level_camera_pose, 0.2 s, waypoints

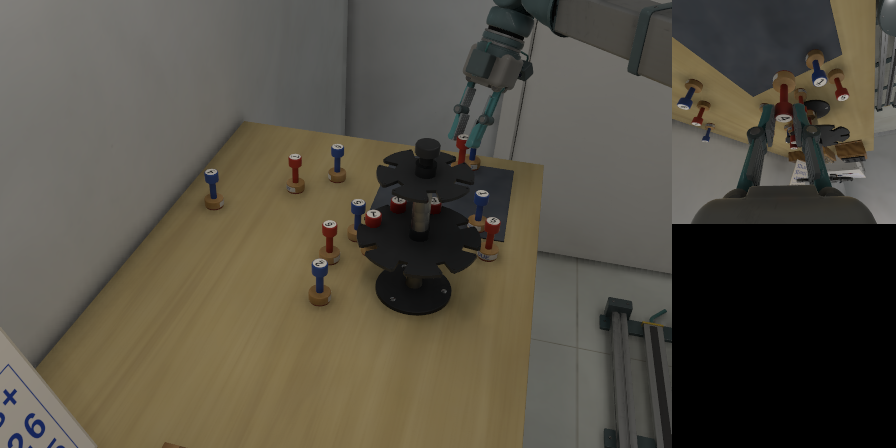R 212 523 974, -30 91 -29, 70 0 -72, 21. Base. Camera 664, 1 58 81, 100 -1 0
R553631494470591471570500428021 B500500500

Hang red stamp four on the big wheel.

R556625476470591471570500428012
